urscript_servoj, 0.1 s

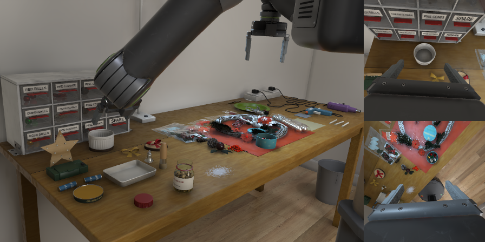R joints 64 -22 55 -3 -116 30, 594 80 345, 0 0 -100, 0 -100 0, 110. L joints -5 42 90 10 -55 -128, 463 587 131, 49 45 -74, 67 -74 0, 108. Torso joints 841. Camera -552 352 440, 96 0 -29, 2 -100 6
servoj([1.1151, -0.3767, 0.9677, -0.0550, -2.0238, 0.5320]) # right
rq_move(0) # right
servoj([-0.0927, 0.7334, 1.5644, 0.1705, -0.9567, -2.2269]) # left
rq_move(5) # left
set_torso([0.841])

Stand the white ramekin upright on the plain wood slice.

servoj([1.1157, -0.3767, 0.9664, -0.0549, -2.0225, 0.5321]) # right
servoj([-0.1185, 0.7527, 1.6315, 0.1785, -0.9985, -2.2035]) # left
